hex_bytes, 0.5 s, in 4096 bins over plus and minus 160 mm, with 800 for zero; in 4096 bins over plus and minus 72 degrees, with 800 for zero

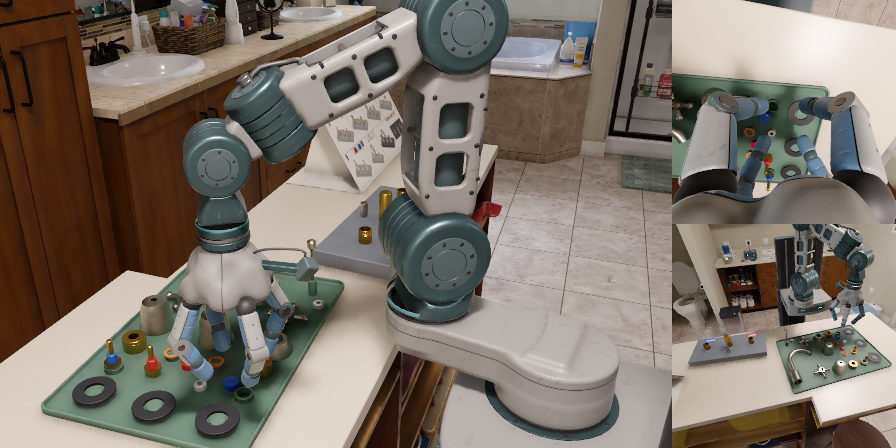R -127 500 674, 1 100 1, -85 1 -53, 61, tips 0 -40 157, 40 0 158, 0 40 158, -40 0 158. Base. Camera 589, 0 43 90, 100 1 0

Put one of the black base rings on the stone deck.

89697B92D8027FD8549DA800800800800800800800800800800800800800800800
